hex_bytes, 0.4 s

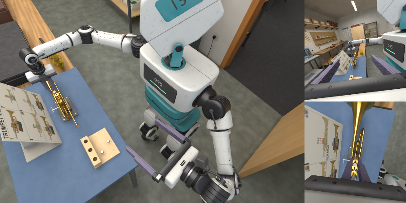R -547 834 622, 0 100 0, 81 0 59, 20. L -1 545 226, -73 13 67, 68 6 73, 128. Base. Camera 995, 4 83 56, 100 -4 0

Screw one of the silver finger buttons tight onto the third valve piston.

7348617FA800800800DA0800800800800800800000800800800
